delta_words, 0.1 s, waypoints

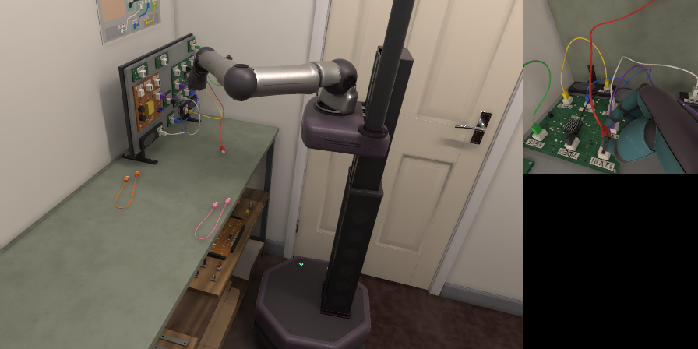R -247 528 1568, -50 9 86, 10 99 -5, 4, tips 11 33 124, 17 59 126, 6 45 63, -10 43 56, -22 42 51. Base. Camera 1667, 4 53 85, 100 -7 0

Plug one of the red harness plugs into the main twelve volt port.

R left 24 down 8 away 14 tipaway 1 cw 2 tipleft 2 close 4t509527489i504473488m500500500r499499501l500500500 B500500500
